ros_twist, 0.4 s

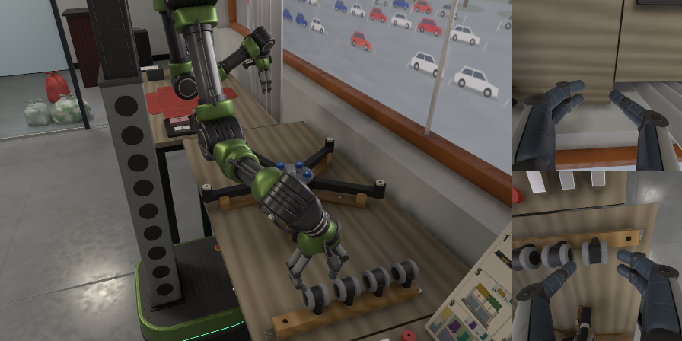R 211 -697 127, 0 1 -100, -100 1 0, 58, tips 0 -38 145, 12 37 146, -12 37 147. L 448 299 223, 11 4 -99, 10 99 6, 36, tips 0 27 145, 12 -26 146, -12 -27 147. Base. Camera -82 -1221 740, 26 83 -50, 95 -32 -3

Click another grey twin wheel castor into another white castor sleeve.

right_twist: {linear: {x: 0.002, y: 0.003, z: -0.031}, angular: {x: 0.00, y: 0.00, z: 0.00}}
right_gripper: {position: 0.058}
right_thumb: {thumb_x: 0.000, thumb_y: 0.000, thumb_z: 0.000}
right_index: {index_x: 0.000, index_y: 0.000, index_z: 0.000}
right_middle: {middle_x: 0.000, middle_y: 0.000, middle_z: 0.000}
left_twist: {linear: {x: 0.000, y: 0.000, z: 0.000}, angular: {x: 0.00, y: 0.00, z: 0.00}}
left_gripper: {position: 0.036}
left_thumb: {thumb_x: 0.000, thumb_y: 0.000, thumb_z: 0.000}
left_index: {index_x: 0.000, index_y: 0.000, index_z: 0.000}
left_middle: {middle_x: 0.000, middle_y: 0.000, middle_z: 0.000}
cmd_vel: {linear: {x: 0.000, y: 0.000}, angular: {z: 0.000}}
